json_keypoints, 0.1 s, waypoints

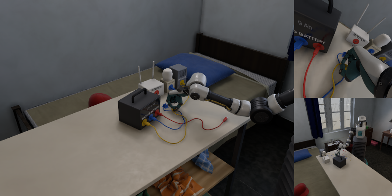R 673 -370 19, 15 10 -98, 73 -68 4, 0, tips 18 37 107, 20 50 108, 6 45 63, -10 43 56, -22 42 51. Base. Camera 673 795 767, 10 -86 -51, -99 -11 -1
{"arm": {"points": [655.3, -381.8, 137.4, 665.8, -363.5, 18.8, 680.4, -377.1, 19.7], "thumb": [17.6, 36.8, 106.6], "index": [19.7, 49.6, 108.0], "middle": [6.4, 45.3, 62.9], "ring": [-9.9, 42.6, 56.1], "little": [-21.8, 41.5, 51.1]}, "base": [0.0, 0.0, 0.000]}

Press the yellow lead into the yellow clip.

{"arm": {"points": [660.1, -381.3, 137.4, 671.5, -364.6, 18.7, 685.0, -379.3, 19.6], "thumb": [18.5, 47.6, 100.6], "index": [21.3, 39.6, 101.0], "middle": [6.3, 44.0, 64.3], "ring": [-10.1, 42.1, 56.5], "little": [-21.1, 40.7, 51.9]}, "base": [0.2, -0.2, 0.000]}
